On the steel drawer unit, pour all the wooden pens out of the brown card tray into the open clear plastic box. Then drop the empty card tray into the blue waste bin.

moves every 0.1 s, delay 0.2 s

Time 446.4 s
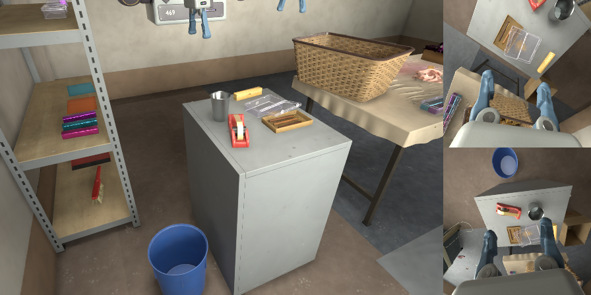C534 R482543464504600499445503584072e427466486 L557532504499600495430502571072e562468563

hold
B501503499
B504510495
B507521489
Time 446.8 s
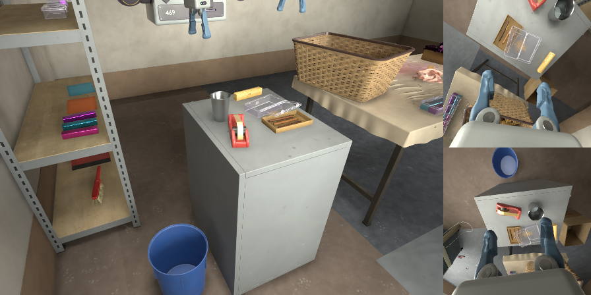C534 R482543464504600499446503584072e428466486 L557532504499600495430502571072e562468563

B511532484
B515541480
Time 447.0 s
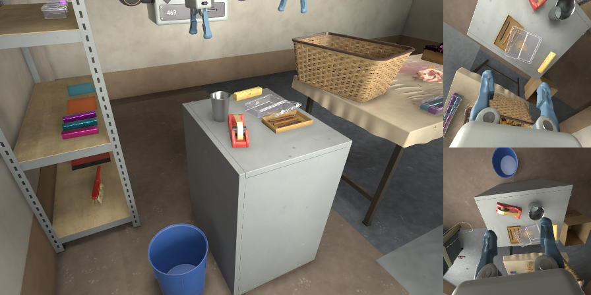C534 R483543464504600499446503584072e429466486 L559532503499600495430502572072e563468562

B518549476
B520555472
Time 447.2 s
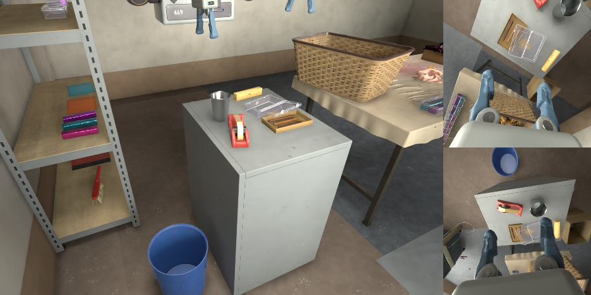C534 R491543464504600499449503586072e437466488 L567532501498600496433502574072e575468559

B522560470
B523563469
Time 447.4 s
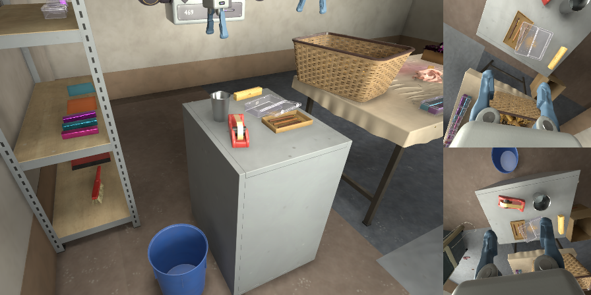C534 R499543464504600499453503588072e447466490 L577532498498600496436502577072e587468556

B524564468
B523563468
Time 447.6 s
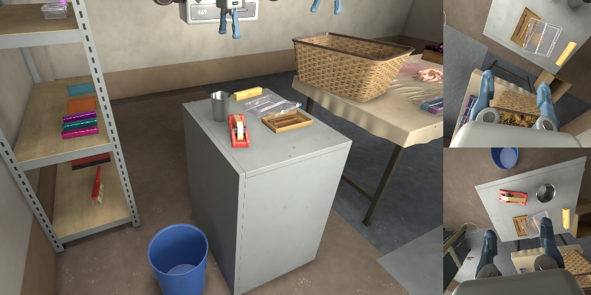C534 R507543464504600499456503590072e452466491 L586532495498600496439502579072e594468554

B522560470
B520555472
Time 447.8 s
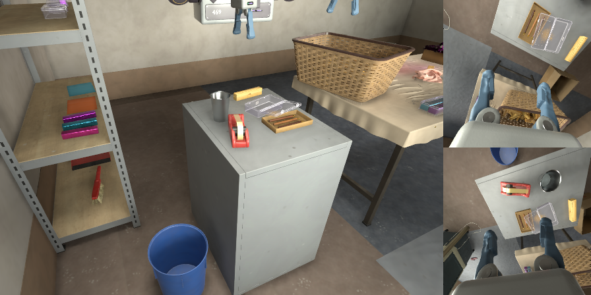C534 R517543463504600499460503592072e464466493 L597532490498600496442502582072e608468548

B518549475
B515541479
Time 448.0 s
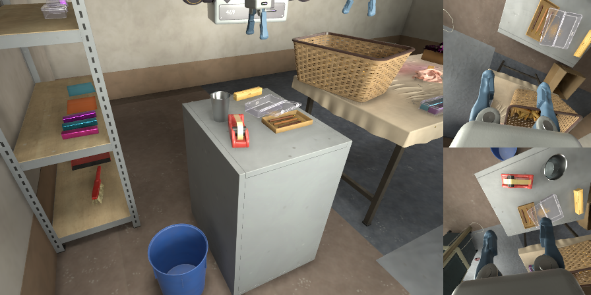C534 R526543461504600498464503593072e475466494 L608532485498600496446502584072e622468543

B512532484
B508523489
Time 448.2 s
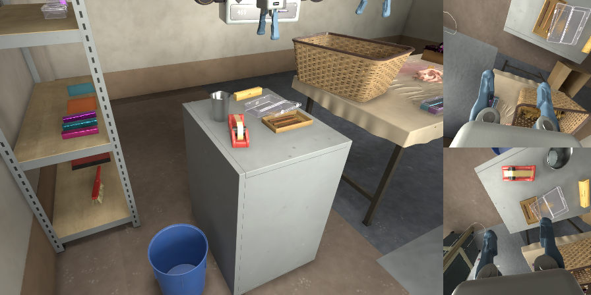C534 R533543460504600498468503595072e484466495 L616532481498600496449502586072e633468538

B504512494
hold
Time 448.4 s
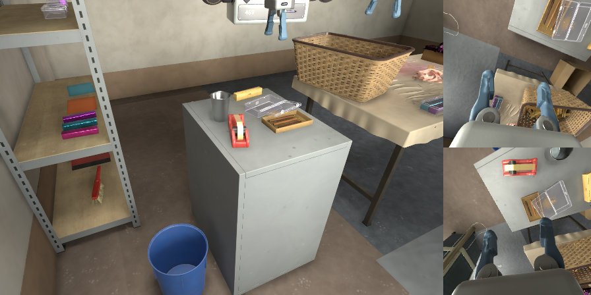C534 R538543459504600498470503595072e490466495 L621532478498600496451502587072e640468534

hold
hold
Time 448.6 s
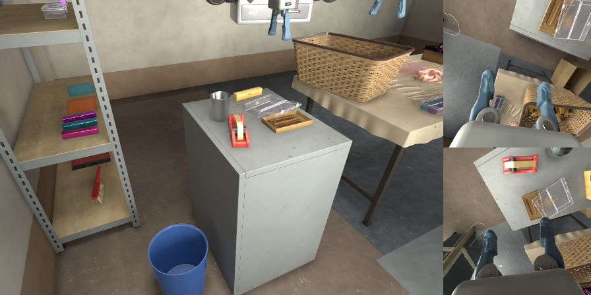C534 R540543459504600498470503595072e493466495 L623532477498600496452502588072e643468532

hold
hold
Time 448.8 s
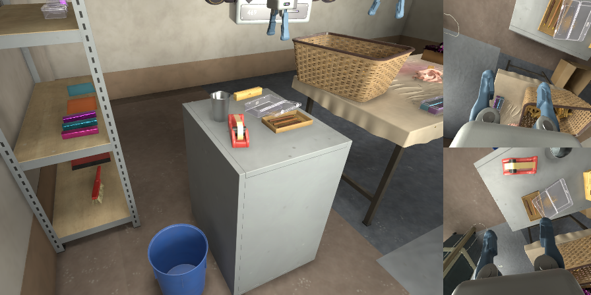C534 R539543459504600498470503595072e492466495 L622532477497600496452502588072e643468532

hold
R503506502501500498500
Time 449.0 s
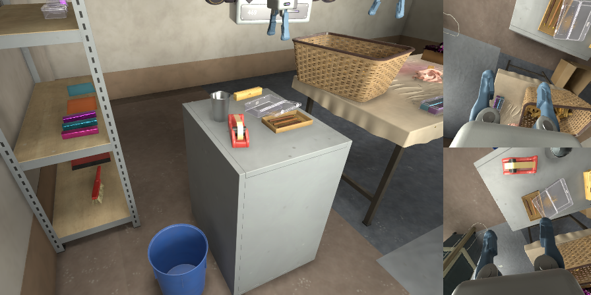C534 R539543459504600498470503595072e492466495 L622532477497600496452502587072e643468532

R507513503502499496500
R514527507503498493500
R520539510505497490486
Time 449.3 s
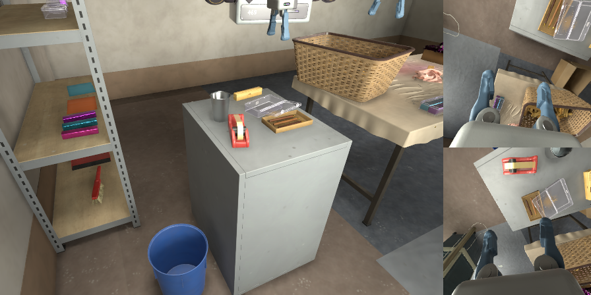C534 R539543459504600498470503595072e492466495 L622532477497600496452502587072e643468532

R526549514506497487500
R529554515506497486475
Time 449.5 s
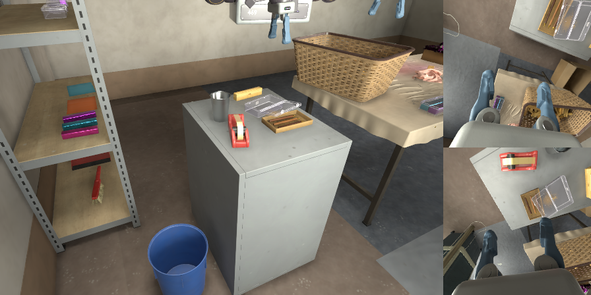C534 R541547460507600500470502595072e492468492 L622532477497600496452502587072e643468532

R530557516506497485500
R530558516506497485475
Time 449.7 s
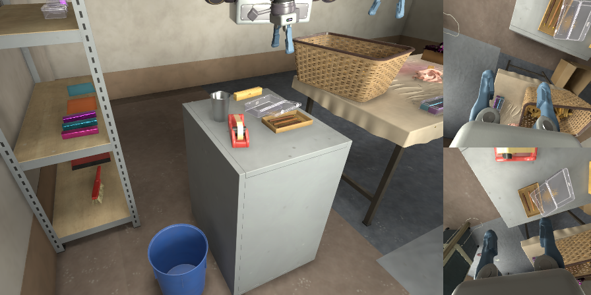C534 R545555462513599504468501595069e491472488 L622532477497600496452502587072e643468532

R528559515506497485500
R527560514506497485481
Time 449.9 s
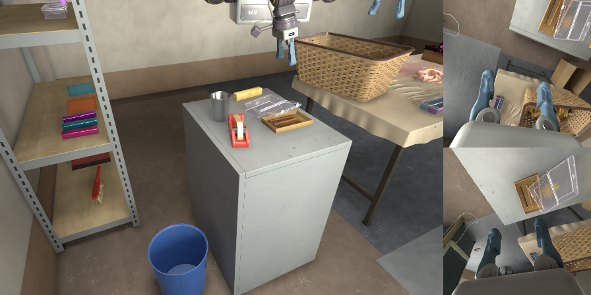C534 R550564464521597507466500594052e492478483 L622532477497600496452502587072e643468532

R525561513506497485500
R524561512505497486481
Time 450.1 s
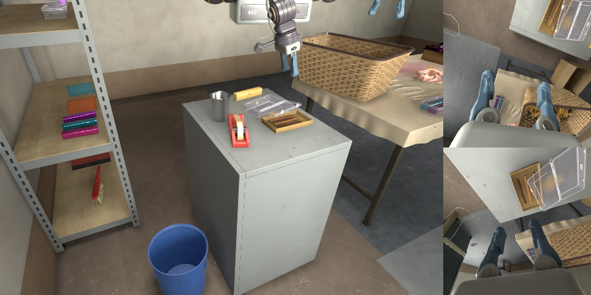C534 R555574467529595512465499593036e493486479 L622532477498600496452502587072e643468532

R521560511505497487500
R518558510504498488490
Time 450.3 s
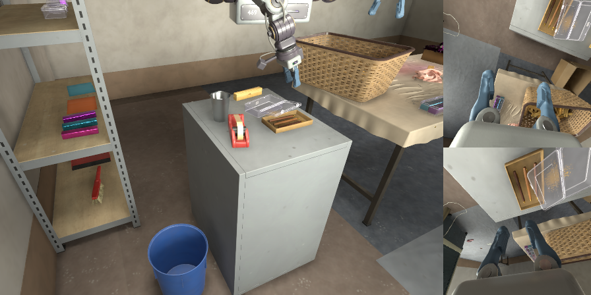C534 R559584469536592516463499593025e494495475 L622532477498600496452502587072e643468532

R514551508503498489500
R510542506502499491500
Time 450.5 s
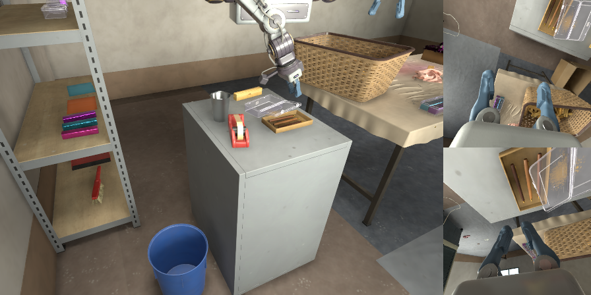C534 R563594471542588519461499592013e496504473 L622532477498600496452502587072e643468532

R507530504501499493500
R504520502
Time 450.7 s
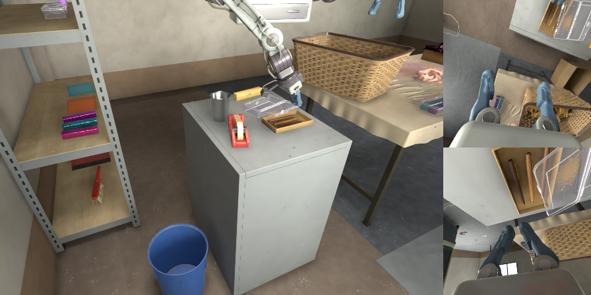C534 R565603472548585522460499592008e497513472 L622532477498600496452502587072e643468532

R502511501
R500505500500500499500
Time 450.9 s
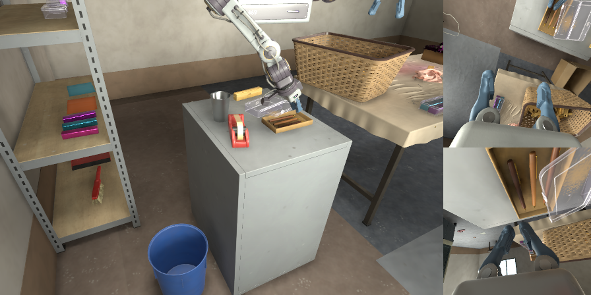C534 R567608473551583523459500591008e498518472 L622532477498600496452502587072e643468532

R500502500
hold
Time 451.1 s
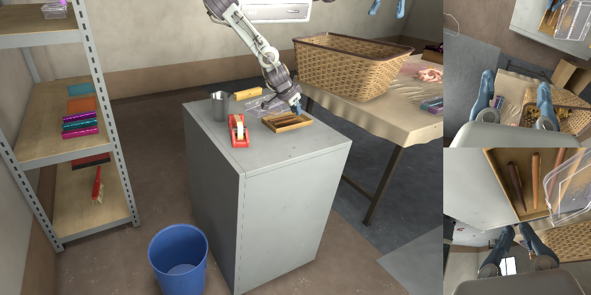C534 R567611473552582524459500591008e498521472 L622532477497600496452502587072e643468532

hold
hold
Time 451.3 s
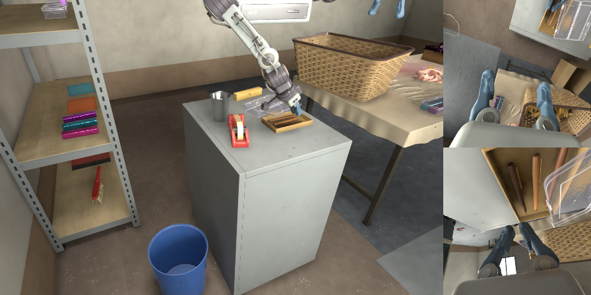C534 R567611473553582524459500591008e498521472 L622532477497600496452502587072e643468532

R500504499
R500509499
R500516498
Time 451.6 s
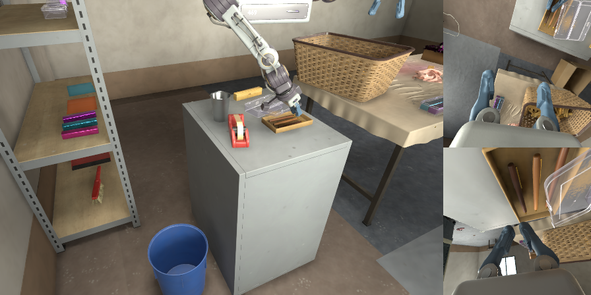C534 R567611473553582524459500591008e498521472 L622532477497600496452502587072e643468532

R500521497500499500500
R500523497
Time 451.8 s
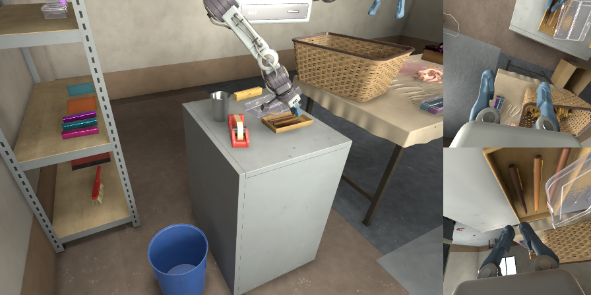C534 R567612473553582524459500591008e498522473 L622532477497600496452502587072e643468532

R500523498
R500519499
